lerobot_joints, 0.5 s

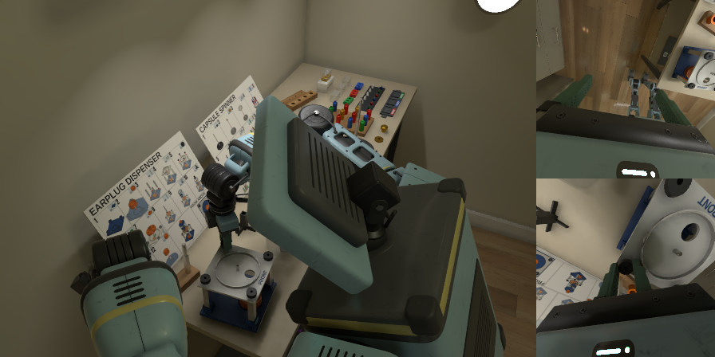R joints 128 31 -100 102 -81 84 -158, 492 -122 155, -1 0 -100, -74 67 1, 25. L joints 12 135 35 113 135 -85 41, 398 291 356, 0 -1 -100, 0 -100 1, 110. Torso joints 407. Base. Camera 41 583 1048, 33 -70 -63, -91 -43 1
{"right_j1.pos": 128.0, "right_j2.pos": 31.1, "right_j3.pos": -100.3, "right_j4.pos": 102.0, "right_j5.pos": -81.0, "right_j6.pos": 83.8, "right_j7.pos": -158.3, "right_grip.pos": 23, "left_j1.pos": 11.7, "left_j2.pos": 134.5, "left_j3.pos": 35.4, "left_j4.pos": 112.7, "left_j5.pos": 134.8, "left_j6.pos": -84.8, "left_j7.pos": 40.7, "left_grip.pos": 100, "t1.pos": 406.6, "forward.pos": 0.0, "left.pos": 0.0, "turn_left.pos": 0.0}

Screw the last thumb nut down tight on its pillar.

{"right_j1.pos": 130.2, "right_j2.pos": 30.8, "right_j3.pos": -103.3, "right_j4.pos": 102.4, "right_j5.pos": -79.7, "right_j6.pos": 81.2, "right_j7.pos": -101.6, "right_grip.pos": 13, "left_j1.pos": 11.7, "left_j2.pos": 134.5, "left_j3.pos": 35.4, "left_j4.pos": 112.7, "left_j5.pos": 134.7, "left_j6.pos": -84.7, "left_j7.pos": 40.8, "left_grip.pos": 100, "t1.pos": 406.9, "forward.pos": 0.1, "left.pos": 0.2, "turn_left.pos": 0.0}
